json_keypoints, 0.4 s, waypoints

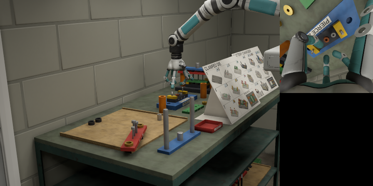R 742 -115 111, 0 0 -100, 100 0 0, 34, tips 0 -25 133, 111 -36 131, 15 20 132, -15 20 132, -113 -36 129. Base. Camera -247 1588 544, 58 -78 -23, -81 -58 -4
{"arm": {"points": [742.0, -114.6, 231.4, 714.8, -115.0, 111.5, 768.7, -114.9, 111.4], "thumb": [0.0, -25.0, 132.6], "index": [110.9, -36.3, 131.0], "middle": [14.8, 20.1, 132.3], "ring": [-14.6, 20.1, 132.5], "little": [-112.9, -36.4, 129.1]}, "base": [0.0, 0.0, 0.000]}

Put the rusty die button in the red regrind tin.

{"arm": {"points": [742.6, -115.9, 165.3, 715.7, -114.6, 45.3, 769.6, -115.0, 45.3], "thumb": [0.0, -25.3, 132.7], "index": [113.3, -37.1, 128.5], "middle": [15.3, 19.9, 132.6], "ring": [-15.1, 19.8, 132.7], "little": [-113.1, -36.3, 129.0]}}
